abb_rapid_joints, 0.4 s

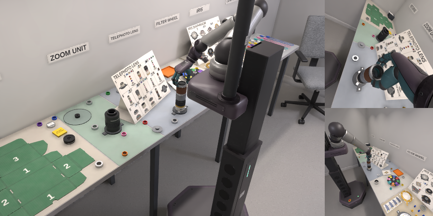R joints 78 72 50 109 -29 33 -90, 392 -123 191, -1 -1 -100, 36 93 -1, 51, tips 15 13 124, 24 79 125, 6 80 125, -10 42 56, -22 42 51. Torso joints 913. Base. Camera -538 1065 1056, 55 -61 -57, -73 -69 3
MoveAbsJ [78.2,71.8,50.0,109.2,-28.5,33.0,-90.3], vmax, fine, tool0;
g_MoveTo 50.8;
Set_thumb [15.4,13.4,124.4];
Set_index [23.8,78.9,125.4];
Set_middle [5.8,79.5,125.3];
Set_ring [-9.9,42.1,56.3];
Set_little [-21.8,42.0,51.2];
Set_torso [912.6];
Set_base [0.0,0.0,0.0];

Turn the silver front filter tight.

MoveAbsJ [70.7,60.8,36.2,128.8,-6.4,-21.0,-59.8], vmax, fine, tool0;
g_MoveTo 35.9;
Set_thumb [16.3,31.2,122.3];
Set_index [22.4,70.1,124.4];
Set_middle [5.8,69.9,123.4];
Set_ring [-10.4,41.6,56.9];
Set_little [-21.4,42.1,50.9];
Set_base [0.0,-0.1,0.0];
